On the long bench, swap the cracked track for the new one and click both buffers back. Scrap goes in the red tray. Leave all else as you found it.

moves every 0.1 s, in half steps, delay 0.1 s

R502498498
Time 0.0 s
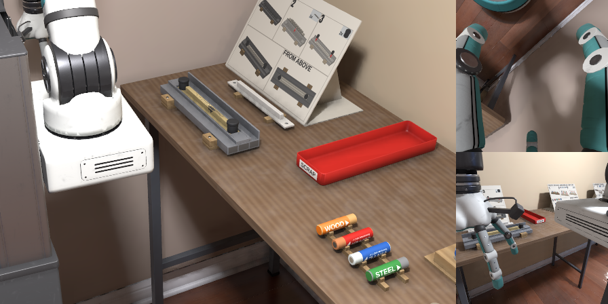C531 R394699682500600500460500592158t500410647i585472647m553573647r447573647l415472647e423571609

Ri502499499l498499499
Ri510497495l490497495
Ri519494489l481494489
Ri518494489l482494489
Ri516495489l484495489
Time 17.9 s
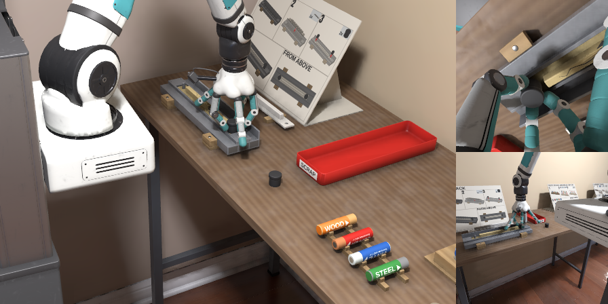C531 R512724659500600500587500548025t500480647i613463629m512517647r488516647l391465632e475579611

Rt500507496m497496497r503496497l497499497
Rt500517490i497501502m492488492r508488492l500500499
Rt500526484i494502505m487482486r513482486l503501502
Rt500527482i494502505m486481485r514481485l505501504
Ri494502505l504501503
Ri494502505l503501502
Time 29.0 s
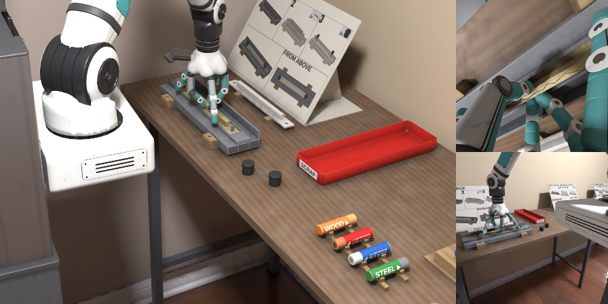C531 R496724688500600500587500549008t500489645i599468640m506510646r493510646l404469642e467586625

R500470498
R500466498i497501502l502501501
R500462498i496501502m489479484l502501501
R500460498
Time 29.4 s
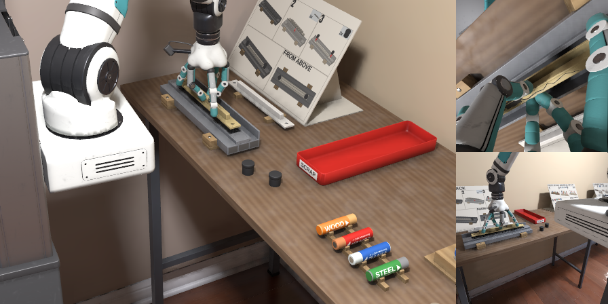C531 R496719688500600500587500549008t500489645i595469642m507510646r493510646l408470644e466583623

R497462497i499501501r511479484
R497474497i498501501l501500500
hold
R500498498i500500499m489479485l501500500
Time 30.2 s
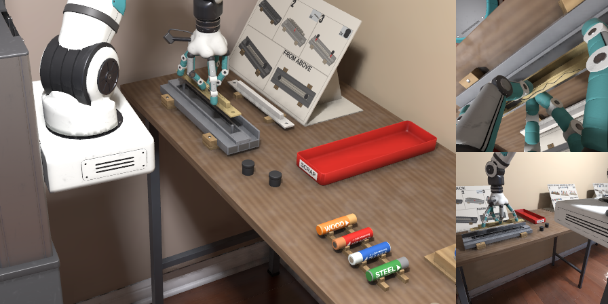C531 R496712688500600500587500549008t500489645i591470644m507510646r493510646l411471645e464580620

R565492469500470500500
R576492464500466500500
R577492462500464498500
R577494460500464498500i499501501m490479485r510478484
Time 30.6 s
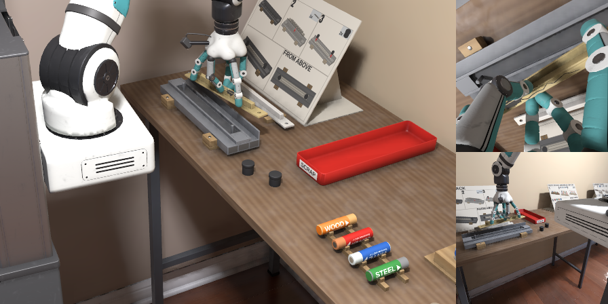C531 R510711683499600500575500566008t500489646i590471645m506510646r493510646l411471645e470580617

R577496462500464500500
R579496461500464500500
R579498461500462498500
R577498462500462498500
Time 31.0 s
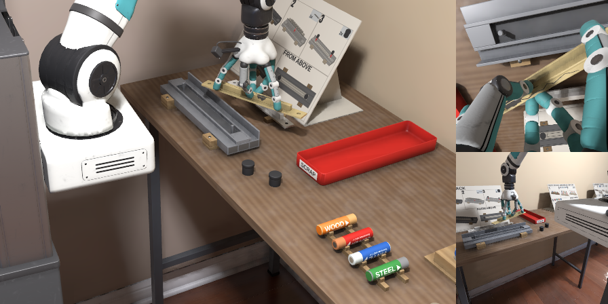C531 R527710675499600500554500584008t500488646i589471645m507510646r493510646l411471645e478582614

R577500462500464500500
R577500462500464500500t500526481m491478485
R577502462500464498500
R577502462500464498500
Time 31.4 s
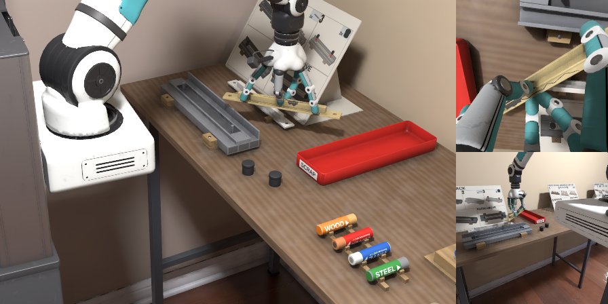C531 R544710667499600500529500596008t500488646i589471646m507510646r493510646l411471645e486586611

R577504462500464498500
R577506462502464500500
R577506462502464500500
R577506462500462498500
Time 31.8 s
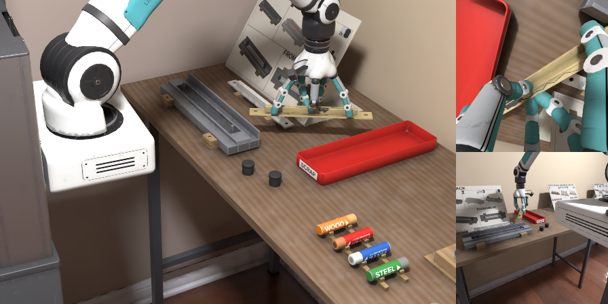C531 R562712659499600500501500600008t500488646i589471646m507510646r493510646l411471645e495591609

R577508462500462498500m492478485r509478485
R577510462500464500500
R577512462500464498500
R576512462502464498500
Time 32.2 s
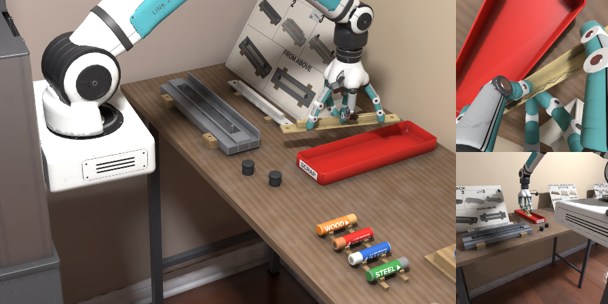C531 R579714651499600500473500596008t500488646i589471646m507510646r493510646l411471645e504600606

R563508469502470500500
R548506475500478498500
R526502486500488498500t500525482m492479486r508479486
hold
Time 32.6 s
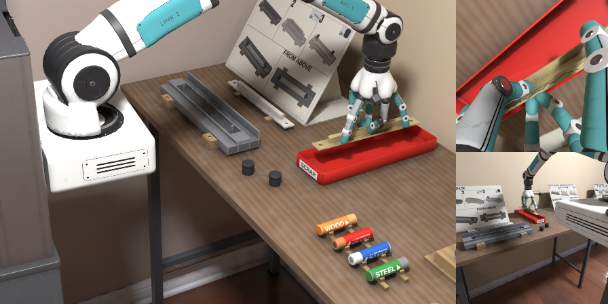C531 R594717645499600500452500588008t500488646i589471646m507510646r493510646l411471645e511610603

hold
hold
R497522497
R495544497
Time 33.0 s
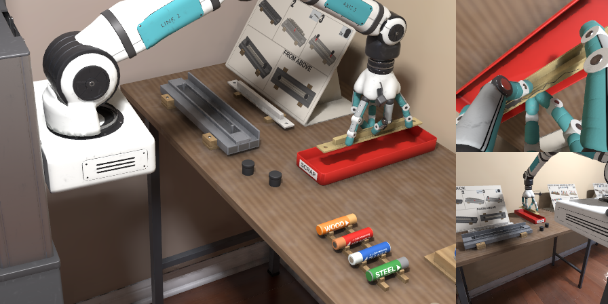C531 R594717645500600500451500587008t500488646i589471646m507510646r493510646l411471645e512610603

R496554499
R498550498
R500538498m493479486r507479486
R500522498
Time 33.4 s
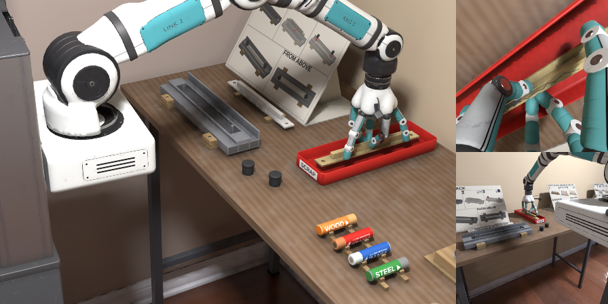C531 R594728645500600500451500587008t500488646i589471646m507510646r493510646l411471645e514616604

R498508498
hold
hold
hold
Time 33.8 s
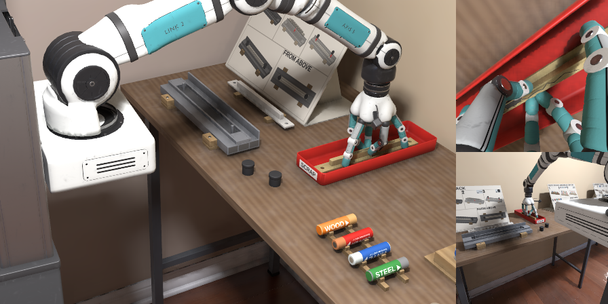C531 R594731645500600500451500587008t500488646i589471646m507510646r493510646l411471645e514618605

R499498496t500520487m495484491r507485491
Rt500507496m498494497r502494497
Rt500499500m500501500r499500500
hold
Rt500500499m501500499r499500499
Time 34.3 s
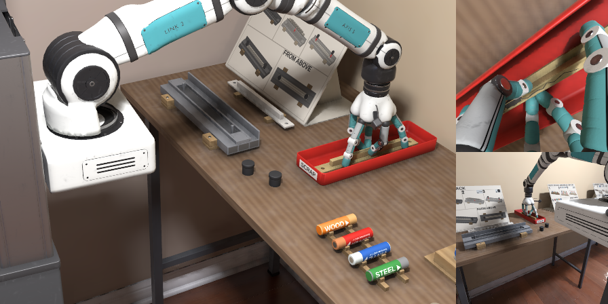C531 R594731645500600500451500587010t500487647i589471646m507511646r493511647l411471645e514618605

Rt500500499m501500499r499500499
Rt500498499m502502499r498502499
Rt500493500i508497496m505506500r495506500l492498496
Rt500491500i513495492m506507500r494508500l485495491
Rt500494501i513496492m504505501r496506501l484495490
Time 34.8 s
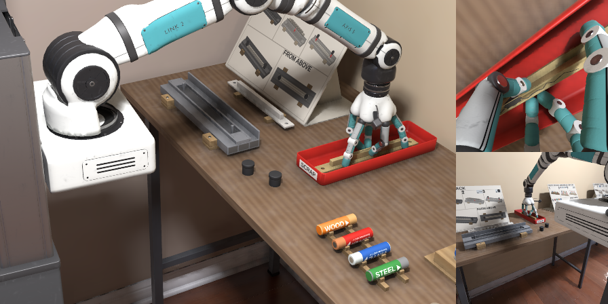C531 R594731645500600500451500587017t500483646i591471645m509513645r490513646l410470644e514618605

Ri513496491r498503501l485495490
Ri512496491
Ri509497493l494498495
Ri505498495l497499497
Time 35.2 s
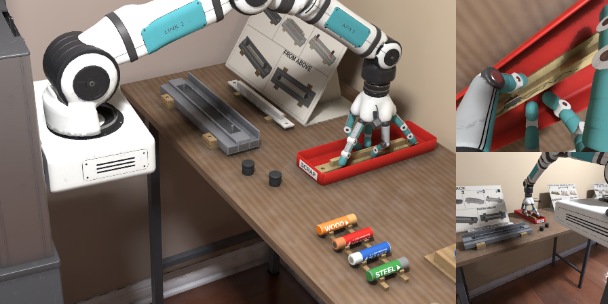C531 R594731645500600500451500587030t500477647i607465634m513518646r486519647l391464633e514618605

Rl498499498
Ri502499498
Ri502499498l499500499
R500494498i504499496
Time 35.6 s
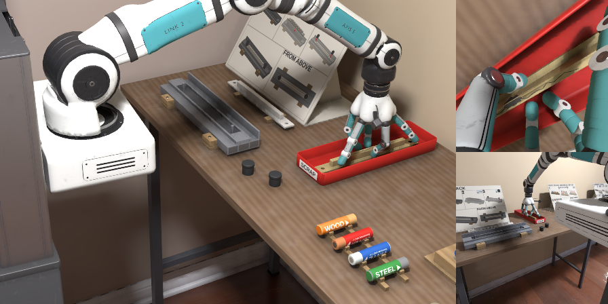C531 R594731645500600500451500587030t500477647i610464632m513518646r486519647l388463630e514618605

R500472498i502499498
R498448498500502500500i503499497
R494436499500512500500
R491440504500522500500i502500498
